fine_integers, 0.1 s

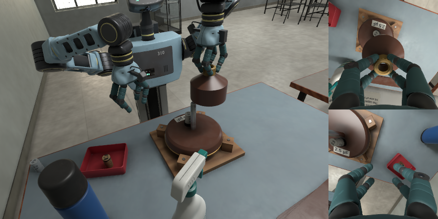R 454 -172 1145, 0 1 -100, 43 -90 -1, 42, tips 19 -29 131, 19 29 131, -19 29 131, -19 -29 131. L 474 91 1209, 0 0 -100, -33 94 0, 15, tips 19 15 130, 19 -16 130, -19 -16 130, -19 16 130. Base. Camera 958 -211 1459, -78 22 -58, 33 94 -9
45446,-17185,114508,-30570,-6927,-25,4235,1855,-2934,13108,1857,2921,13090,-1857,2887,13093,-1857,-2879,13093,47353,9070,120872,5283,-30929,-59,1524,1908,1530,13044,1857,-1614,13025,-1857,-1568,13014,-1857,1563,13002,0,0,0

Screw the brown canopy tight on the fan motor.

46226,-21102,114543,-30665,-6946,23,4227,1855,-2930,13112,1857,2890,13057,-1857,2880,13097,-1857,-2859,13102,46285,3830,118604,5269,-30910,38,12,1665,2,12420,2257,1087,11625,-1457,986,11714,-1457,-1138,11599,-19,-16,-1
